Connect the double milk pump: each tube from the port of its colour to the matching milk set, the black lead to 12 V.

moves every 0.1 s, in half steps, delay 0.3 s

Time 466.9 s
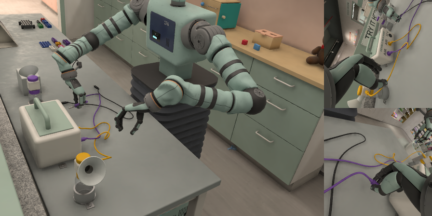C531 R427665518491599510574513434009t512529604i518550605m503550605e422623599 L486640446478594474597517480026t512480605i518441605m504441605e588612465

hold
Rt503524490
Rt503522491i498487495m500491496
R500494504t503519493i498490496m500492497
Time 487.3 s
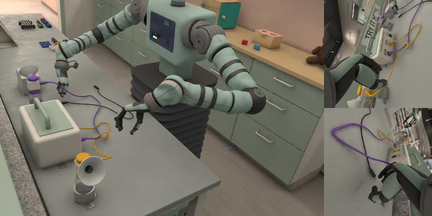C531 R400671542470594483549500413016t513520590i514559591m505537562e423626638 L486640446478594474597517480026t512480605i518441605m504441605e588612465

R511524490
R506526499i500499500
R502522504
R501512502
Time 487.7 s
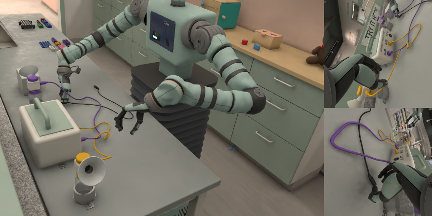C531 R404676536471594483549500413016t513520590i514559591m505537562e425631632 L486640446478594474597517480026t512480605i518441605m504441605e588612465

hold
Rt501501500
Ri500501501
hold
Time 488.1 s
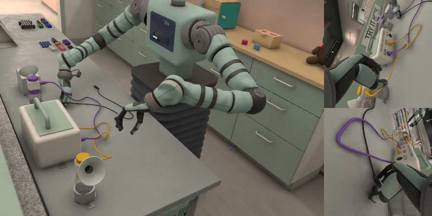C531 R404679536471594483549500413015t513520590i514558591m505537562e426632631 L486640446478594474597517480026t512480605i518441605m504441605e588612465

hold
Rt501500501i500502502
hold
hold
Rt501505500i500496501
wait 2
Ri500495500
hold
Rt500501500i500496500
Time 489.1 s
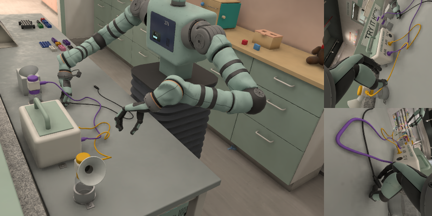C531 R404679536471594483549499413010t514523590i514556591m505537562e426632631 L486640446478594474597517480026t512480605i518441605m504441605e588612465

Rt500502501i500496501
Ri500496501
Rt500502500i500496501
Rt500503500i500496501
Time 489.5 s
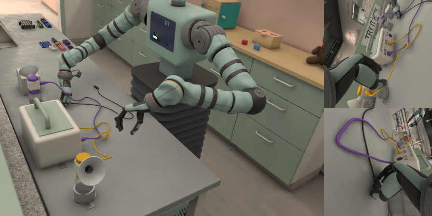C531 R405679536471594483549499413006t514526590i515553591m505537562e426632631 L486640446478594474597517480026t512480605i518441605m504441605e588612465

Rt500499500i500499500
Rt501502499i501497499m500500499
R498504505t501506497i501494497m500500497
Rt501507497i501492497
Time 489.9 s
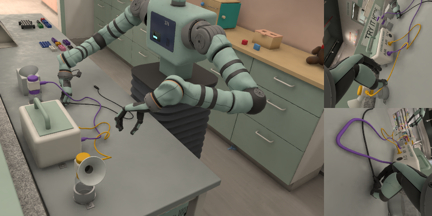C531 R405679536471594483549500413003t514528591i515549591m505537562e426632631 L486640446478594474597517480026t512480605i518441605m504441605e588612465

Rm500500497
Rm500500497
R498494505
R498480505t501507497m500500497
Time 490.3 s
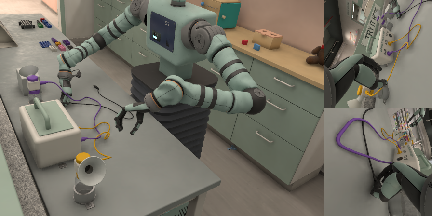C531 R404679536471594483549500413002t514528589i515548590m505537560e426632631 L486640446478594474597517480026t512480605i518441605m504441605e588612465

R495466507t501506498
R490462516t501504499i501496499m500500497
R487464522t501503499i501497499
R486468525m500501498
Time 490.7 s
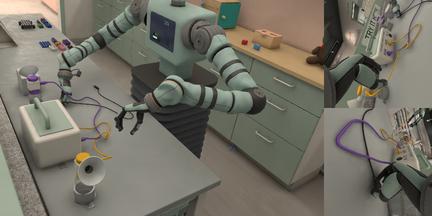C531 R404677536471594483549500413001t514528590i515548591m505537557e426631632 L486640446478594474597517480026t512480605i518441605m504441605e588612465

R488476520i500496498m500501500
R495488512t500504499i500496498
R500496504
hold
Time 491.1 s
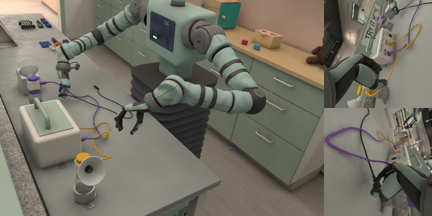C531 R401669541470594483549500413002t515528590i516548592m506537554e423627637 L486640446478594474597517480026t512480605i518441605m504441605e588612465

hold
hold
hold
hold
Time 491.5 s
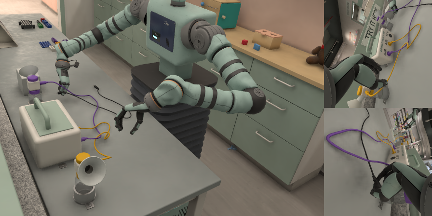C531 R401669541471594483549500413002t514528591i515548592m506538555e423626637 L486640446478594474597517480026t512480605i518441605m504441605e588612465

R494496519
R485494537500498500500
R477490557500496500500
R470488574500494500500
R465492585501494497500
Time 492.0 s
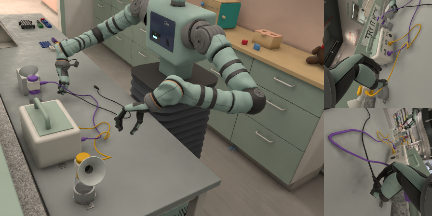C531 R400669544470594483550500413002t514528591i515548592m506538555e423626638 L486640446478594474597517480026t512480605i518441605m504441605e588612465

R459492588501494497500t501505498i501495498e510480551
R455494588500492500500i501494497m500500499
R452498583500492500500t501506497
R450502561502494499500
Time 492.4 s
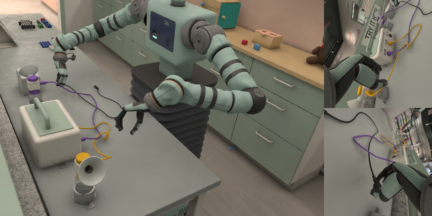C531 R393667560472594482553500415002t514528591i515548592m506538555e423621649 L486640446478594474597517480026t512480605i518441605m504441605e588612465

R450506539502496499500t501505498i501495498m500500499
R455506518i501494497
R466506504t500506498
R482502500t500505498
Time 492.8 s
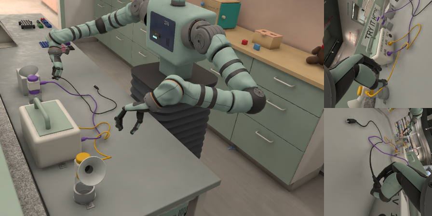C531 R380668576474595480558499419002t515528590i515548592m506538554e424618655 L486640446478594474597517480026t512480605i518441605m504441605e588612465

Rt500504499i501496498
Rm500500501
hold
Rt501504498
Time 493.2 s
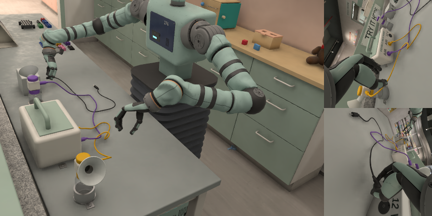C531 R375669577474595481558499419002t514528591i515548592m506538553e423618652 L486640446478594474597517480026t512480605i518441605m504441605e588612465

hold
hold
hold
hold
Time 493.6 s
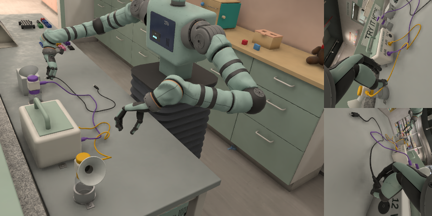C531 R376669577474595481558500419002t514528591i516548592m506538554e423618652 L486640446478594474597517480026t512480605i518441605m504441605e588612465

hold
R502498499
hold
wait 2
R494496505498498501500t501506498i501494497
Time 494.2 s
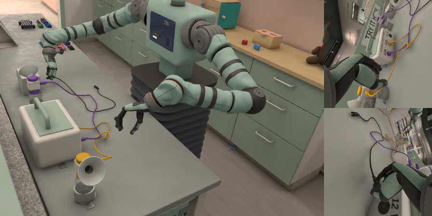C531 R376669577474595481558500419002t515528591i516548592m506538554e423618652 L486640446478594474597517480026t512480605i518441605m504441605e588612465

R482494509t501506497
R474494511t501507497i501493496m500500499
R472496512499498503500
R476496506
R484496499
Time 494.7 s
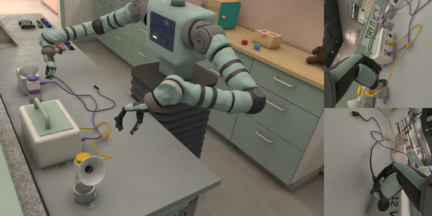C531 R374669577474594480559499419002t515528591i516548592m506538554e422618651 L486640446478594474597517480026t512480605i518441605m504441605e588612465

R493496499
hold
hold
hold
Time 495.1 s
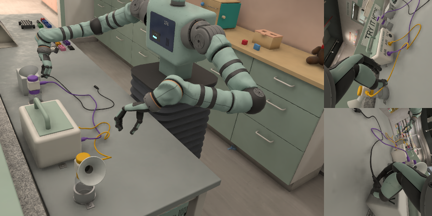C531 R368669578473594479559499420002t515528590i515548592m506538553e421617648 L486640446478594474597517480026t512480605i518441605m504441605e588612465

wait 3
R498498496500502500500
R492498493
R490498494
R492496493
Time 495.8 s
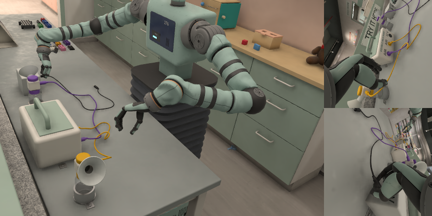C531 R368668578473594479559499419002t515528590i515548592m506538553e420617648 L486640446478594474597517480026t512480605i518441605m504441605e588612465

R492496493
R493496495
R494496496t500508497i502492496
Rt500509496i502491495
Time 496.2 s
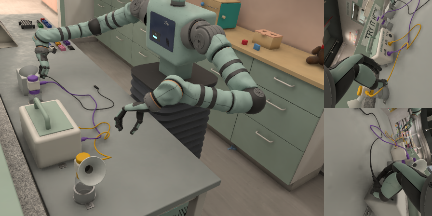C531 R366669577473594479559499419002t515528590i515548592m506538553e419617645 L486640446478594474597517480026t512480605i518441605m504441605e588612465

Rt500510495i502490494
Rt500512494i501489493
Rt500513493i501488492
Rt500514493
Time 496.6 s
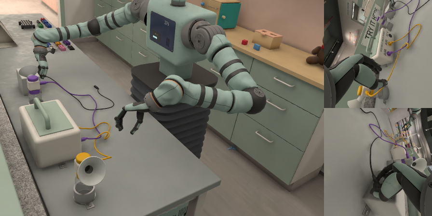C531 R365669576473594480559499419002t515528591i517547592m506538553e419617644 L486640446478594474597517480026t512480605i518441605m504441605e588612465

hold
hold
Rt500507497i500493497
R501498502t501500500i500499500
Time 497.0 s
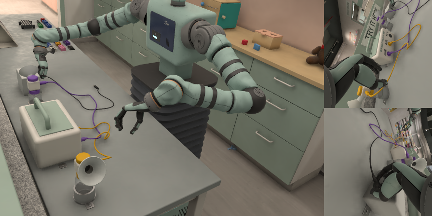C531 R365669576473594480559499419001t515528590i517547592m506538553e419617644 L486640446478594474597517480026t512480605i518441605m504441605e588612465

R508498507497502504500t500499500i500501500
R515496512496502509500t500498500i501502500
R518498518494502510500t500498499i500502499
R517496516494502510500t500497499i500503499
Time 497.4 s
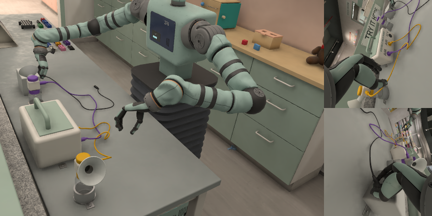C531 R365669576473594479559499419002t515528591i515547592m506538553e419617644 L486640446478594474597517480026t512480605i518441605m504441605e588612465

R512496510t500496500i500506499m500499503
Rt500498500i499505500m500499506
R500498500m500498506
Rm500500505
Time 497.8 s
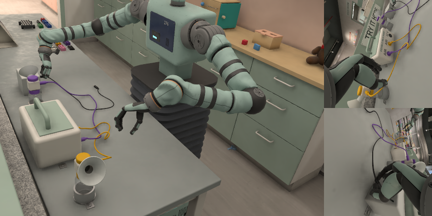C531 R367668579466591477557500418006t515525590i516550592m506538553e423619651 L486640446478594474597517480026t512480605i518441605m504441605e588612466

Rm500500504
hold
hold
Rt500504500i500495500
